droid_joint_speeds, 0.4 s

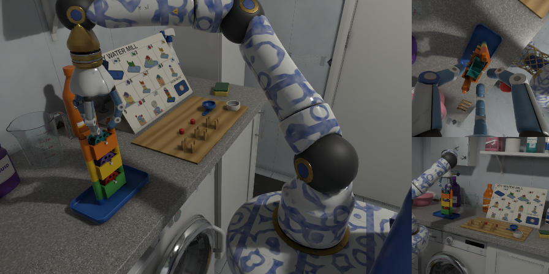R joints 40 50 86 82 129 -90 46, 553 59 221, 4 1 -100, -100 8 -4, 40, tips 0 -41 147, 19 11 146, -19 11 146. Torso joints 573. Base. Camera 74 485 559, 37 -76 -54, -91 -42 -2

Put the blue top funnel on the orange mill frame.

[0.62, -0.07, 0.30, 0.30, -0.10, 0.16, -0.19, 0.39, 0.000, -0.024, 0.001, 0.030, 0.017, 0.003, -0.031, 0.016, 0.003, 0.000, 0.000, 0.000, 0.000]
